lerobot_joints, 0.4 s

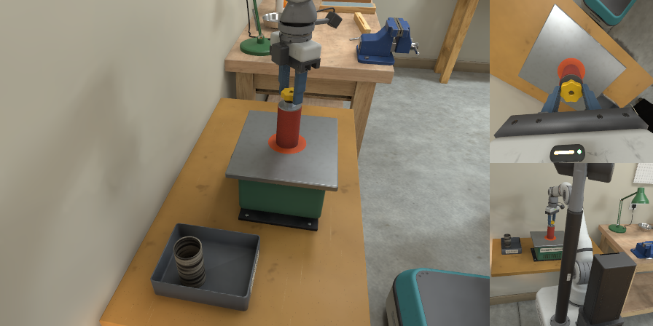R joints 0 38 71 0 70 -40, 700 0 280, 0 0 -100, -64 77 0, 41. Torso joints 492. Camera 680 694 632, 14 -77 -62, -99 -17 -1
{"j1.pos": 0.0, "j2.pos": 38.5, "j3.pos": 71.1, "j4.pos": 0.2, "j5.pos": 70.4, "j6.pos": -39.5, "grip.pos": 38, "t1.pos": 491.6}

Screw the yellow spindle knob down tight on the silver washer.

{"j1.pos": 0.0, "j2.pos": 38.5, "j3.pos": 71.1, "j4.pos": 0.2, "j5.pos": 70.5, "j6.pos": 18.7, "grip.pos": 29, "t1.pos": 491.5}
